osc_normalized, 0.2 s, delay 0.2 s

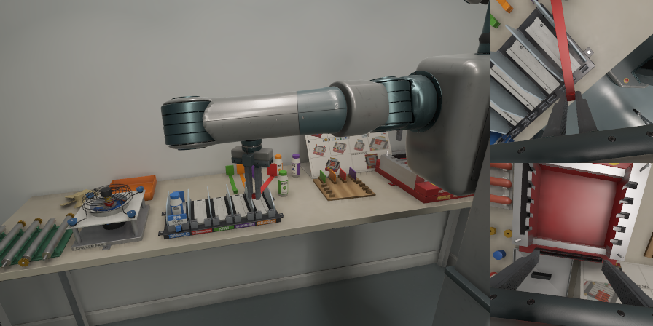R 603 -299 169, 0 0 -100, 0 100 0, 128. L 346 492 124, -1 -1 -100, -57 -82 1, 17. Base. Camera -518 654 601, 91 -14 -38, -18 -98 -6

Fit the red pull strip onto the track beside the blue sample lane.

[0.002, 0.001, -0.001, 0.000, 0.000, 0.000, -1.00, -0.037, 0.355, 0.003, -0.003, 0.002, 0.286, 1.00, 0.000, 0.000, 0.000]
